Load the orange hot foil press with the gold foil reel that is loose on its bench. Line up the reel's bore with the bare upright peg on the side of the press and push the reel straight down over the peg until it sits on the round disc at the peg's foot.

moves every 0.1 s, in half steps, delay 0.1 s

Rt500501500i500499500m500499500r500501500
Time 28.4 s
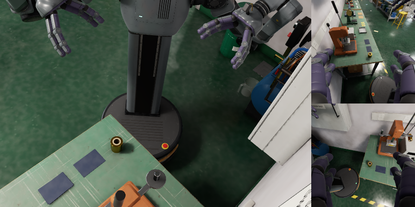C553 R453677447565567465449505414151t522413676i522587676m478587676r478413676e382716529 L573680447431553451443501582151t522588676i522412676m478412676r478588676e637736530

R504514490500502500500t500509500i500491500m500491500r500509500
R511534475499506499500t500512500i500488500m500488500r500512500
R519558461499508499500t500511500i500489500m500489500r500511500
R523576450496510499500t500508499i500490499m500490499r500510499
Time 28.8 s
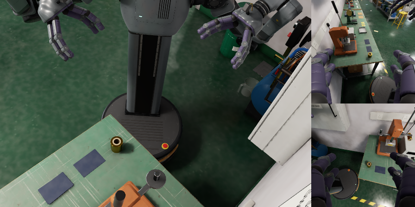C553 R455685441564567463446504416133t522424676i522576676m478576676r478424676e384720531 L573680447431553451443501582151t522588676i522412676m478412676r478588676e637736530

R524588452496512499500t500505500i500489500m500489500r500511500
R524594457496512499500t500505500i500489500m500489500r500511500e534538543
R523598465496512499500t500506500i500488500m500488500r500512500e537536552
R524600470496514499500t500508500i500489500m500489500r500511500e544536555
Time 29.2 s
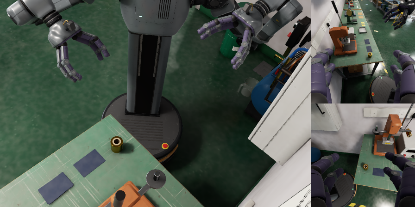C553 R460702432562565456440503420116t522430676i522565676m478565676r478435676e389726537 L573680447431553451443501582151t522588676i522412676m478412676r478588676e637736530

R524602476496514499500t500508500i500489500m500489500r500511500e548534561
R522604482496514499500t500508500i500495500m500495500r500505500
R520606486497512497500t500508500i500496500m500496500r500504500
R521604492497512497500t500509500
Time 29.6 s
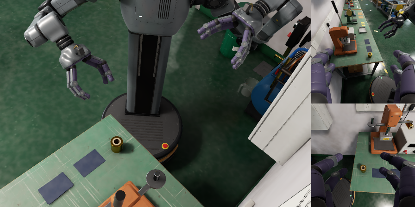C553 R465725427558563448433502426095t522440676i522554676m478554676r478446676e399733549 L573680447431553451443501582151t522588676i522412676m478412676r478588676e637736530

R520606496496514499500t500505500i500486499m500486499r500514499
R520608499496514499500t500501500i500499500m500499500r500501500
R518608500496512499500t500504500i500494500m500494500r500506500
R518606500496512499500t500501500i500506500m500506500r500494500e550504547
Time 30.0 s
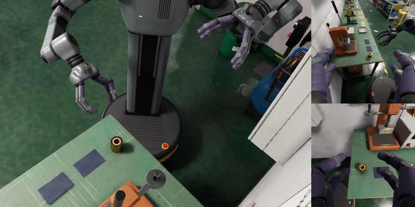C553 R469749425554560441426501433083t522446676i522548676m478548676r478453676e410735563 L573680447431553451443501582151t522588676i522412676m478412676r478588676e637736530

R518608500499512499500e551508539
R518608500499512499500e547508531
R520606496496514499500e544510523
R519606493496514499500e542514513
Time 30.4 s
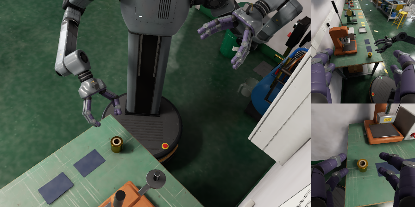C553 R474776425548558434419500441085t522447676i522552676m478552676r478448676e423737573 L573680447431553451443501582151t522588676i522412676m478412676r478588676e637736530

R519596490499510499500e535518499
R516582488499506499500e526520489
R512564487
R509546487
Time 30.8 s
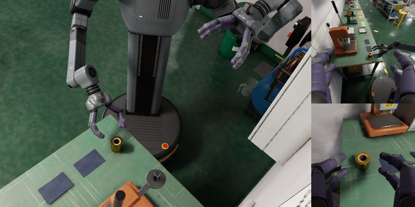C553 R478793422545556431416500445086t522447676i522552676m478552676r478448676e428740572 L573680447431553451443501582151t522588676i522412676m478412676r478588676e637736530

R507528493
hold
hold
hold
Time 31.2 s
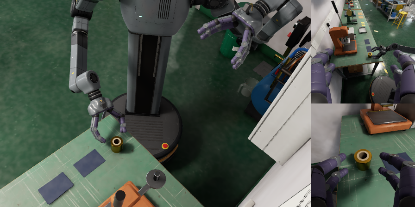C553 R479798421545556431416500445086t522447676i522552676m478552676r478448676e429743569 L573680447431553451443501582151t522588676i522412676m478412676r478588676e637736530

hold
R508514485i500499500m500499500r500501500
R515528474500502500500t500504500i500494500m500494500r500506500
R517530472t500503500i500496500m500496500r500504500
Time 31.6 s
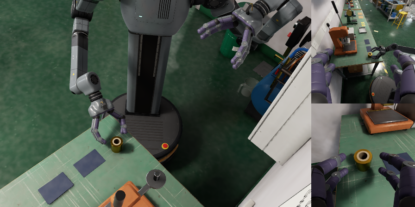C553 R480800419545556431416500445085t522447676i522552676m478552676r478448676e429744568 L573680447431553451443501582151t522588676i522412676m478412676r478588676e637736530

R514526478t500505500i500495500m500495500r500505500e517518478
R510518485t500505500i500495500m500495500r500505500
R505510491t500505500i500495500m500495500r500505500
Rt500505500i500495500m500495500r500505500
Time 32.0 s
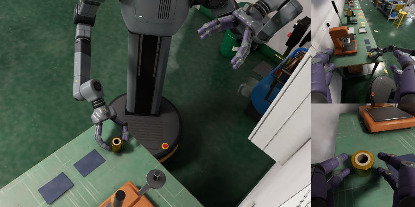C553 R483805414545556430416500446073t522453676i522546676m478546676r478454676e432748563 L573680447431553451443501582151t522588676i522412676m478412676r478588676e637736530

Rt500505500i500495500m500495500r500505500
Rt500505500i500495500m500495500r500505500
Rt500505500i500495500m500495500r500505500
Rt500505500i500495500m500495500r500505500
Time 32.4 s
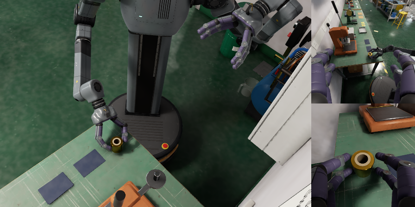C553 R483805414545556430416500446061t522460676i522540676m478540676r478460676e433748563 L573680447431553451443501582151t522588676i522412676m478412676r478588676e637736530

Rt500505500i500495500m500495500r500505500
Rt500505500i500495500m500495500r500505500
Rt500505500i500495500m500495500r500505500
Rt500506500i500495500m500495500r500505500
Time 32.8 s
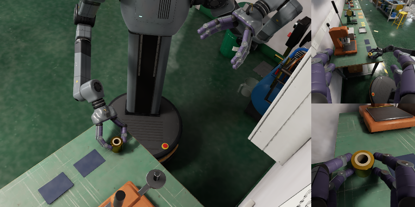C553 R483805414545556430416500446050t522465676i522535676m478534676r478466676e433748563 L573680447431553451443501582151t522588676i522412676m478412676r478588676e637736530

Rt500501500i500501500m500499500r500500501
Rt500503499i500495499m500495499r500504499
Rt500506498i500490498m500491498r500509498
R500496500t500510497i500486496m500487496r500513496
R501474499500498500500i500487497m500488497
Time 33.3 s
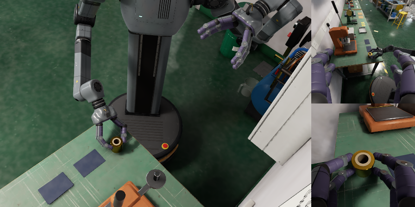C553 R483805414545556430416500446048t522467676i522534676m478533676r478467676e433748563 L573680447431553451443501582151t522588676i522412676m478412676r478588676e637736530

R504448493
R506422487500496500500t500508498e504506493
R510406480e505510483
R514402475500496500500e501514472
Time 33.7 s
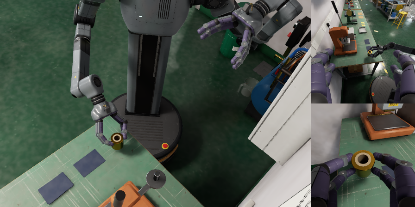C553 R484789412546556431417500444047t522467676i522533676m478532675r478468676e433749561 L573680447431553451443501582151t522588676i522412676m478412676r478588676e637736530

R517404469500496500500e500518457
R521406465500494500500e501524445
R522410460500494500500e500526433
R524412457500496500500e500524422
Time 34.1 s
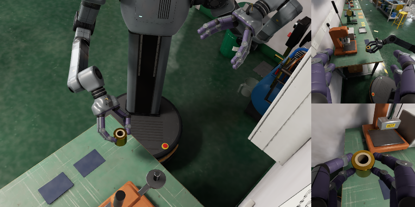C553 R488771405548556433419500441047t522467676i522533676m478532675r478468675e433752553 L573680447431553451443501582151t522588676i522412676m478412676r478588676e637736530

R528414453500496500500e503522412
R531416450500494500500e506520403
R531420447e509516396
R535424443500496497500e514510394
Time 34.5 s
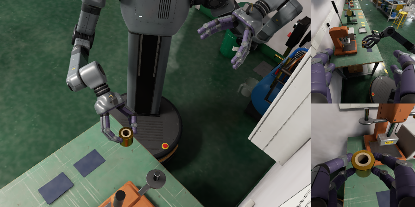C553 R495752395550557435421500439047t522467676i522533676m478532675r478468675e434758534 L573680447431553451443501582151t522588676i522412676m478412676r478588676e637736530

R537428440499494499500e517502390
R540434437e520494390
R540438434500496500500e525488394
R543442431e531482396
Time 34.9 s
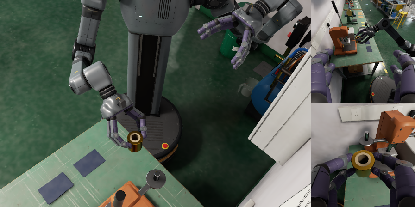C553 R504737381553557437423500436047t522467676i522533676m478532675r478468675e438758509 L573680447431553451443501582151t522588676i522412676m478412676r478588676e637736530

R547450426499496499500e532476403
R551460425e536472411
R551470425e538470421
R547482432e536474436
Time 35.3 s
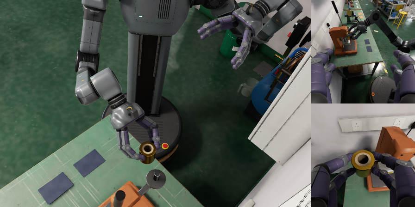C553 R516726362555557438425500434047t522467676i522533676m478532675r478468675e447751483 L573680447431553451443501582151t522588676i522412676m478412676r478588676e637736530

R540494442e531478453
R530502457e524484470
R518504473
R508504488
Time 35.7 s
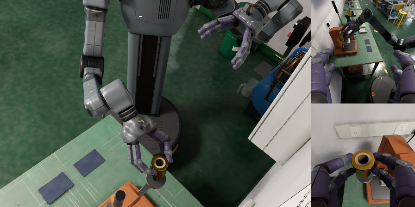C553 R523726352555557438425500434047t522467676i522533676m478532675r478468675e452748475 L573680447431553451443501582151t522588676i522412676m478412676r478588676e637736530

R501502499
hold
hold
R493502499501500501500
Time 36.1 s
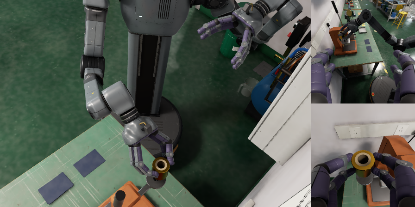C553 R524726352554556438425500434047t522467676i522533676m478532675r478468675e453747475 L573680447431553451443501582151t522588676i522412676m478412676r478588676e637736530

R489506501502502504500
R492508501502502504500
R497510500501500501500
R500514500
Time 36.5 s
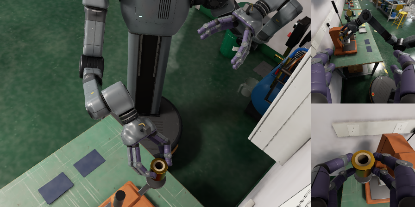C553 R522728351553558438424499435047t522467676i522533676m478532675r478468675e452747475 L573680447431553451443501582151t522588676i522412676m478412676r478588676e637736530

R500520503
R500530503e504510517
R500538500e505512518
R500536500e501510517
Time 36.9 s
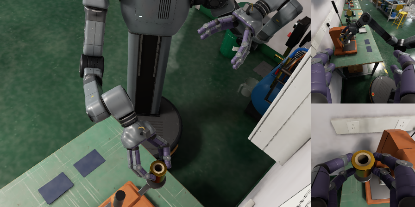C553 R522733352553558438424499435047t522467676i522533676m478532675r478468675e452748477 L573680447431553451443501582151t522588676i522412676m478412676r478588676e637736530

R499530501e498508514
R499526501e498506511
R500520500e499504507
R500508500e500502503
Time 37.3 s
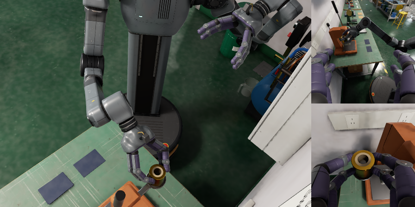C553 R522740352553558438424499435047t522467676i522533676m478532675r478468675e452750480 L573680447431553451443501582151t522588676i522412676m478412676r478588676e637736530

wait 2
R500508500t500506499i500490498m500491498r500508498
R500506500t500502500i500497500m500497500r500503500
Rt500499500i500501500m500501500r500499500
Rt500498500i500502500m500502500r500498500
Rt500497500i500503500m500503500r500497500
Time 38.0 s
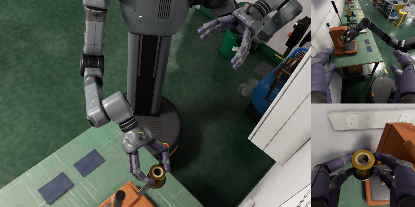C553 R522740352553558438424499435049t522466676i522534676m478533676r478467676e452751480 L573680447431553451443501582151t522588676i522412676m478412676r478588676e637736530

Rt500496500i500504500m500504500r500496500
Rt500488500i500512500m500512500r500488500
Rm500512500r500488500
hold
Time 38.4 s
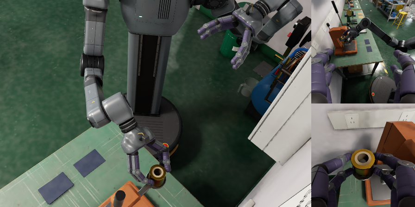C553 R522741351553558438424499435059t522461676i522539676m478538676r478462676e452751481 L573680447431553451443501582151t522588676i522412676m478412676r478588676e637736530

Rt500497500
hold
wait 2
R499498501
hold
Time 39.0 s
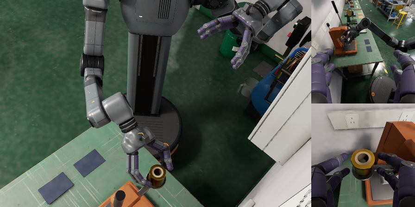C553 R522741352553558438424499435075t522453676i522547676m478547676r478453676e452751481 L573680447431553451443501582151t522588676i522412676m478412676r478588676e637736530

R500498500
R499496501t500498500i500501500m500502500r500499500
R491486510
R482478524t500496500i500504500m500504500r500496500
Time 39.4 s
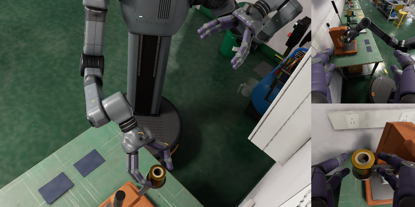C553 R522740352553558438424499435076t522452676i522547676m478548676r478453676e451751481 L573680447431553451443501582151t522588676i522412676m478412676r478588676e637736530

R470466540e481508518
R461458553t500497500i500504500m500504500r500496500e477508523
R463454560t500497500i500504500m500504500r500496500e475508526
R464456562t500496500i500504500m500504500r500496500e473506524
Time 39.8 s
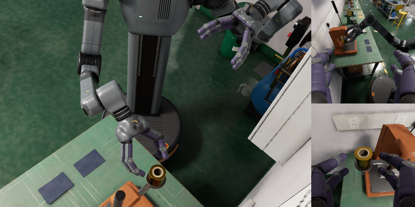C553 R515732362553558438424499435083t522449676i522551676m478551676r478449676e446753486 L573680447431553451443501582151t522588676i522412676m478412676r478588676e637736530

R468458563t500496500i500504500m500504500r500496500e474506523
R470460561t500496500i500504500m500504500r500496500e477506523
R475466555t500496500i500505500m500504500r500495500e481504518
R481472542e487502512
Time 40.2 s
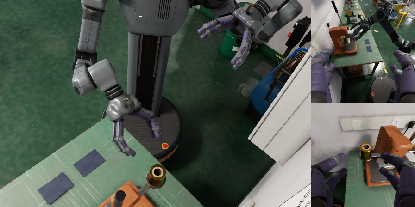C553 R508724374553558438424499435091t522444676i522555676m478555676r478445676e442754490 L573680447431553451443501582151t522588676i522412676m478412676r478588676e637736530

R490486523m500502500
Ri500501500
hold
hold
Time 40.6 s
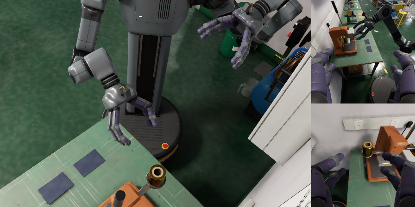C553 R506720380553558438424499435098t522442676i522558676m478558676r478442676e440754492 L573680447431553451443501582151t522588676i522412676m478412676r478588676e637736530

hold
hold
hold
hold
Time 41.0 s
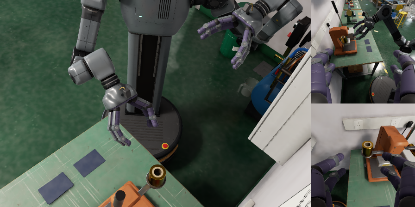C553 R506720380553558438424499435098t522442676i522559676m478558676r478441676e440754492 L573680447431553451443501582151t522588676i522412676m478412676r478588676e637736530

hold
hold
hold
hold
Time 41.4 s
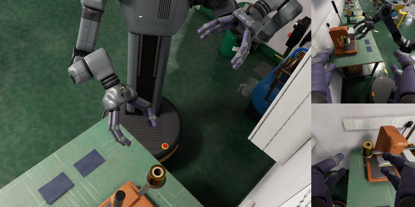C553 R506720380553558438424499435098t522442676i522559676m478558676r478441676e440754492 L573680447431553451443501582151t522588676i522412676m478412676r478588676e637736530

hold
hold
hold
hold
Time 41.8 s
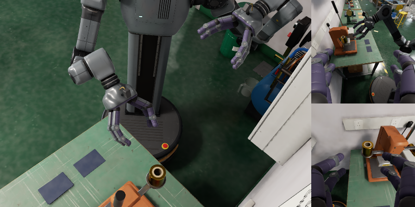C553 R506720380553558438424499435098t522442676i522559676m478558676r478441676e440754492 L573680447431553451443501582151t522588676i522412676m478412676r478588676e637736530

done
